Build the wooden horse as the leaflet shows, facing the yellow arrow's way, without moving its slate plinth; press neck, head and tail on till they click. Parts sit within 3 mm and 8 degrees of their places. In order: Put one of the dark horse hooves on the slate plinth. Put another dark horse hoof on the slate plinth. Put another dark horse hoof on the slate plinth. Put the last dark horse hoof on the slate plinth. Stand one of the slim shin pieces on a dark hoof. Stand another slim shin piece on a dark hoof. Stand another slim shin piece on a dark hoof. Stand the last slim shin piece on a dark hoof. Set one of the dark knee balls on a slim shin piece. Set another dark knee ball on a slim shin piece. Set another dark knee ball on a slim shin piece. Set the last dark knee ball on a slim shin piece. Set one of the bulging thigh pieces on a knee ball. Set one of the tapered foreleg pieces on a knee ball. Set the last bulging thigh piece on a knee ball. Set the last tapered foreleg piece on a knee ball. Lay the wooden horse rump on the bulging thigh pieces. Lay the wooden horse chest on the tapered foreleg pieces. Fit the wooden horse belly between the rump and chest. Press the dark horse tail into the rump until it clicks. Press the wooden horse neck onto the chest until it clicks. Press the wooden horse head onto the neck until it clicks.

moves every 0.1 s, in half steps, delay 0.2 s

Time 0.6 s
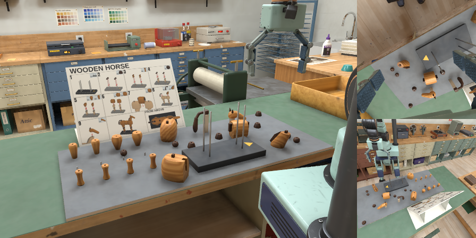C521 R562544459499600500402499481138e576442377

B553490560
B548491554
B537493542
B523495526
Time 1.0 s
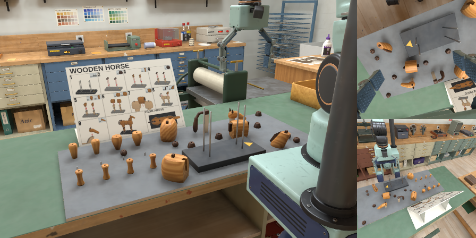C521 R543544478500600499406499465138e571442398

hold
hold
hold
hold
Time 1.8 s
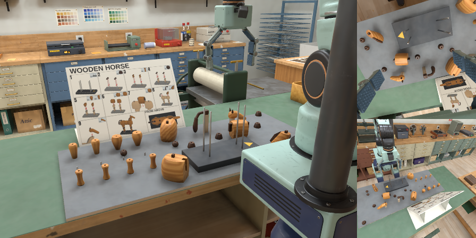C521 R536544483500600499409499459138e568442408

R496516524500472500460
R494554530500468500460
R492572533500466500460
R492574529500464500460
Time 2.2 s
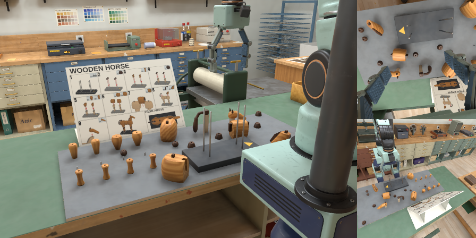C521 R535548488500600499419499442099e567444414

R494574527502464500460
R496574526502464500469
R494572527500464500500
R494572527500464500500
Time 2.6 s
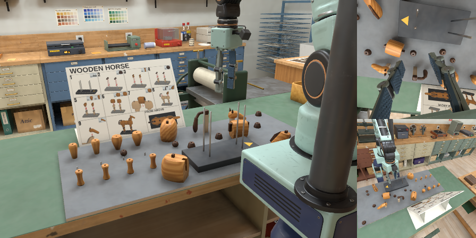C521 R533562493500600499435499424048e566447424

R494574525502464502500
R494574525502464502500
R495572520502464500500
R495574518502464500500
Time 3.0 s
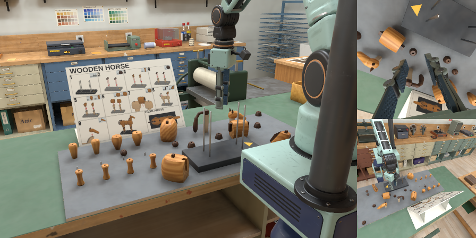C521 R532580500500600499461499408039e565456440

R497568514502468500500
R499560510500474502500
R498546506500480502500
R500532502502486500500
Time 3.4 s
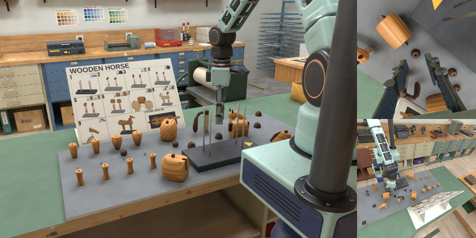C521 R531593503500600499482499402039e564462448

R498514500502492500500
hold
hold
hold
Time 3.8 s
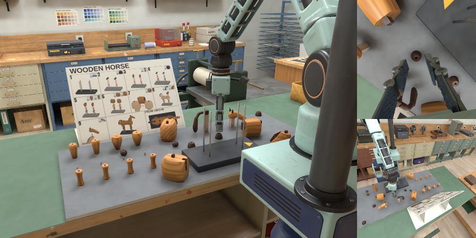C521 R531599503500600499491499400039e564466452

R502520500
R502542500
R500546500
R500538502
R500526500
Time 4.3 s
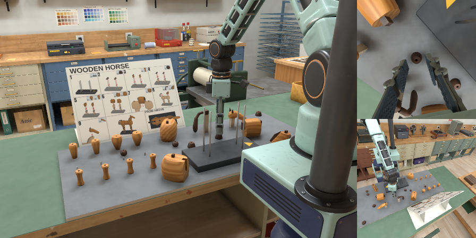C521 R531605503500600499491499400039e563469456

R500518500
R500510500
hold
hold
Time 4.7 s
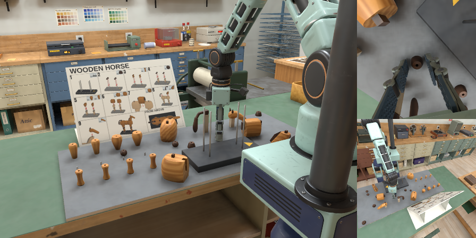C521 R531609503500600500490499400039e562471457

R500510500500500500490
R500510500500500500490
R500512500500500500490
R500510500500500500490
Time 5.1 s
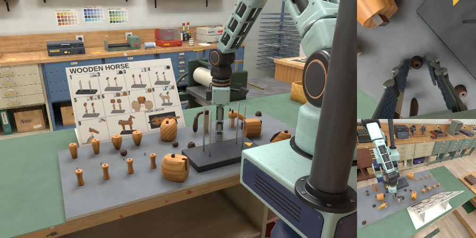C521 R531609503500600499490499400039e562471457

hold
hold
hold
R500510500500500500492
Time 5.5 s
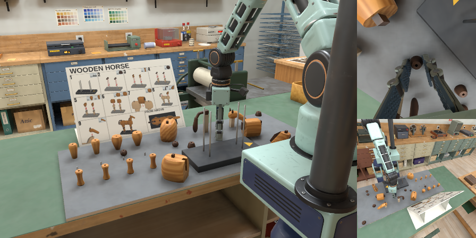C521 R531609503500600499490499400028e562471457

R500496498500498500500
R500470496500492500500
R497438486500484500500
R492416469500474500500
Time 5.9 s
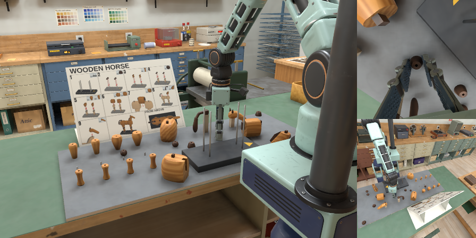C521 R531609503500600499491499400028e562471457

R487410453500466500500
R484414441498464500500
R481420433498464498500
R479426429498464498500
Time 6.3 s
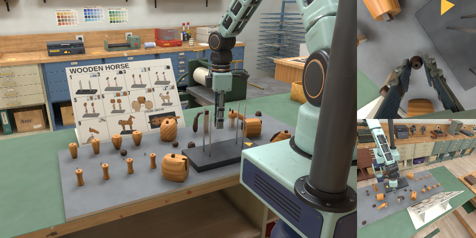C521 R529593497499600501509501400028e566460446

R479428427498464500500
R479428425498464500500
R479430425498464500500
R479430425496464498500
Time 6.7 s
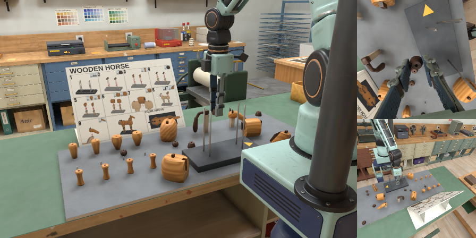C521 R525576482500600501536501407028e568449429

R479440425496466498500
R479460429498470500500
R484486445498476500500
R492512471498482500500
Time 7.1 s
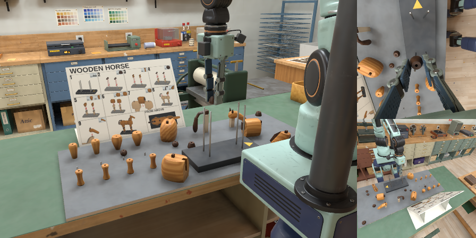C521 R521561466500600500559500419028e568443410

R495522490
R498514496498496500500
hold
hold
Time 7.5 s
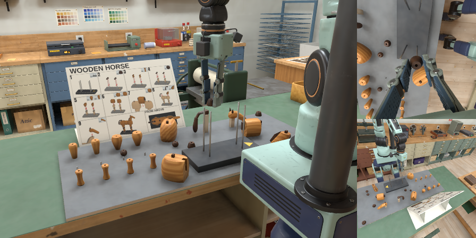C521 R519562458500600500569500428027e567442405

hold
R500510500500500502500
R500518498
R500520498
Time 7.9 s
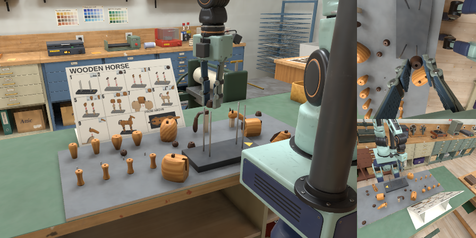C521 R519562458500600500570500429028e567442405

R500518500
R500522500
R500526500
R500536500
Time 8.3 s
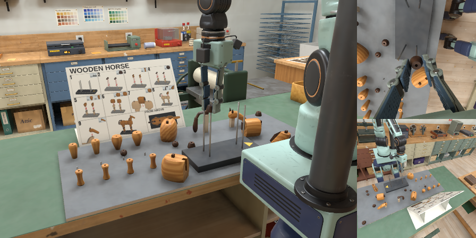C521 R518566458499600500570500429028e567442408

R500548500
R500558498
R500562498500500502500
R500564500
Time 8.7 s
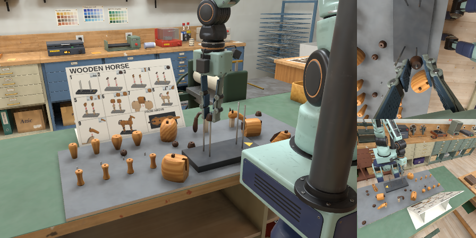C521 R519576458500600499570500429027e566445418

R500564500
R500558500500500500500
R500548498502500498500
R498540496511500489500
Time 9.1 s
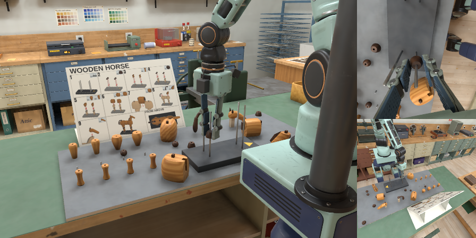C521 R519588458499600499570500429027e564449427

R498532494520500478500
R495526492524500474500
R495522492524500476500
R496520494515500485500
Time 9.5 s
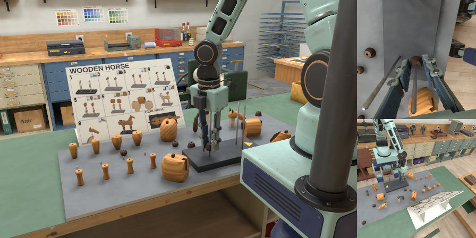C521 R518598457509599509570500429028e548453429

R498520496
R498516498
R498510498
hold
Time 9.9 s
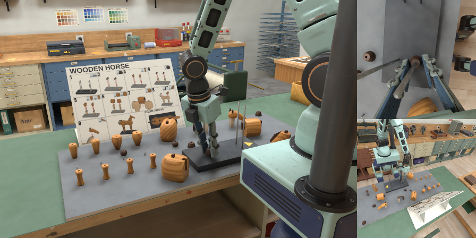C521 R518602457518596519570501429027e540455427

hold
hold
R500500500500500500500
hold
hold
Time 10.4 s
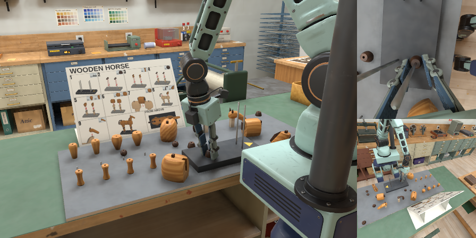C521 R518603457518597518570500428027e539456428

hold
R500500500500500500512
hold
hold
hold
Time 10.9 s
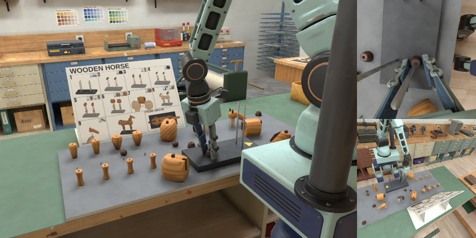C521 R518603457518597518570500428028e539456428

R500490498
R500464498
R500434498
R500410500
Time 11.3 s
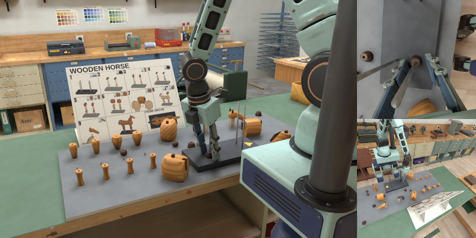C521 R518601457518597518570500429040e542454427

R500398502
R500390502
R502392504498502500500
R507394510498506500500
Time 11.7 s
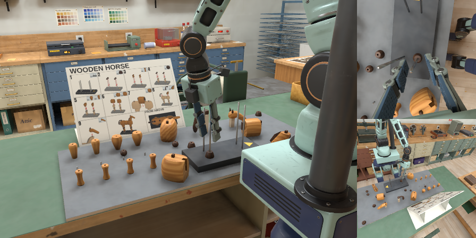C521 R518584457518597518570500429040e552447417

R520406525496510500500
R540434553496516502500
R558464576494520504500
R568490587494520504500
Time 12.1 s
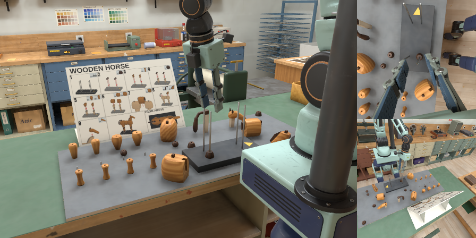C521 R520562459518597516567500426040e562442403

R570506587496520504500
R568512585496520504500
R566516585498518506500
R568520587498518506500
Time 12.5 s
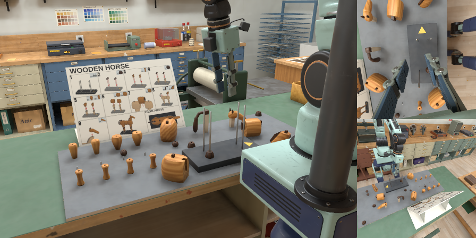C521 R533558476515598510556499417040e564442408

R566522583498520506500
R564526582498520506500
R566534583500520506500
R564540582500518506500
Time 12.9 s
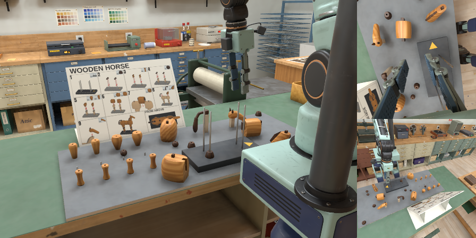C521 R547562494512599504543499410040e566446421

R560546578500518506500
R557554572498518506500
R553566568500520506500
R544578559500520506500
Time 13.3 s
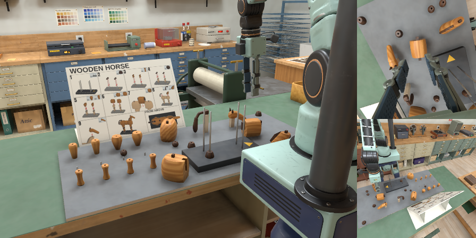C521 R561570512507600501530499405040e570454438

R536584548500518506500
R526586532502516506500
R511572519502514506500
R505556508502510504500
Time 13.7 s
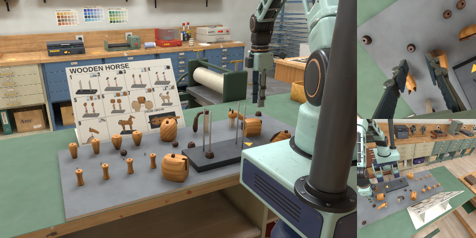C521 R572588526502600499515498401040e576469456

R500536504502506502500
R498518498
R498504498
hold
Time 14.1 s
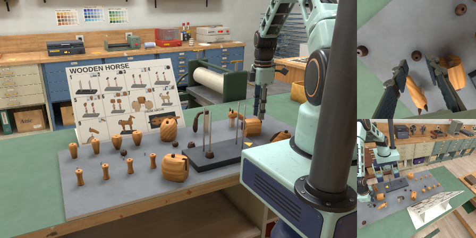C521 R573599528499600499508499400040e577474460

hold
R500522502
R500542502
R500546500
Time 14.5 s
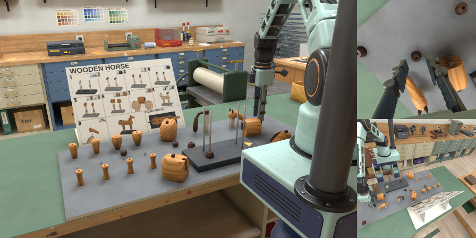C521 R573599528499600500508500400040e577474460

R500536500
R500526500
R500518500
hold
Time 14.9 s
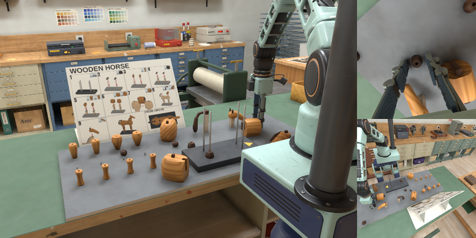C521 R573608528499600499508499400040e578479464

hold
R500512500500500500490
R500512500500500500490
R500512500500500500490
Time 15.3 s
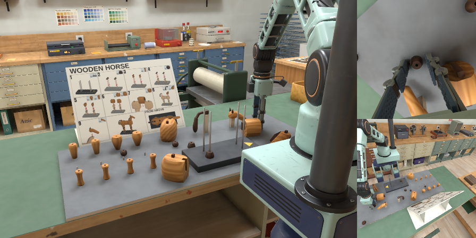C521 R573609528499600500508500400040e577479464

R500514500500500500488
hold
hold
hold
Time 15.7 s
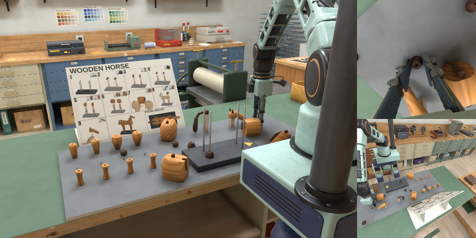C521 R573609528499600500508500400028e577480464

R500512500500500500492
R500498498
R498472498500502500500
R495438490500504500500
